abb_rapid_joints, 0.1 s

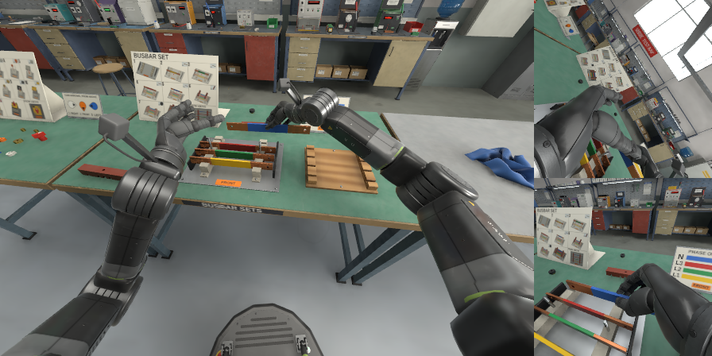R joints 78 28 -62 80 -127 52 -110, 680 -47 142, 18 62 -76, 98 -15 11, 1, tips 15 40 124, 20 56 126, 4 55 125, -12 53 122, -27 53 109. L joints 37 21 -25 137 -8 -73 128, 515 118 279, 74 -67 8, -67 -74 6, 96, tips 15 12 123, 21 -106 124, 4 -106 125, -13 -107 122, -28 -104 102. Torso joints 242. Base. Camera 120 -5 479, 67 -5 -74, -6 -100 1
T_ROB_R: MoveAbsJ [78.3,28.0,-62.2,80.3,-126.6,51.7,-109.6], vmax, fine, tool0;
T_ROB_R: g_MoveTo 0.7;
T_ROB_R: Set_thumb [14.9,39.6,124.0];
T_ROB_R: Set_index [20.3,55.8,125.8];
T_ROB_R: Set_middle [3.9,54.7,124.6];
T_ROB_R: Set_ring [-12.5,53.2,121.6];
T_ROB_R: Set_little [-26.9,52.9,109.0];
T_ROB_L: MoveAbsJ [36.7,20.9,-25.5,136.9,-8.3,-73.1,127.9], vmax, fine, tool0;
T_ROB_L: g_MoveTo 96.0;
T_ROB_L: Set_thumb [15.0,12.0,123.1];
T_ROB_L: Set_index [21.1,-105.6,124.2];
T_ROB_L: Set_middle [4.0,-106.2,125.3];
T_ROB_L: Set_ring [-12.6,-106.9,121.5];
T_ROB_L: Set_little [-28.1,-104.4,102.2];
Set_torso [242.2];
Set_base [0.0,0.0,0.0];

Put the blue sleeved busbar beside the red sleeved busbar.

T_ROB_R: MoveAbsJ [80.7,18.6,-63.8,70.0,-128.5,49.9,-110.1], vmax, fine, tool0;
T_ROB_R: g_MoveTo 0.2;
T_ROB_R: Set_thumb [16.1,59.6,115.9];
T_ROB_R: Set_index [19.8,42.6,120.6];
T_ROB_R: Set_middle [4.3,50.1,122.3];
T_ROB_R: Set_ring [-12.0,51.6,121.1];
T_ROB_R: Set_little [-27.5,52.1,108.7];
T_ROB_L: MoveAbsJ [36.6,21.0,-25.5,137.0,-8.2,-73.0,127.9], vmax, fine, tool0;
Set_base [0.0,0.1,0.0];
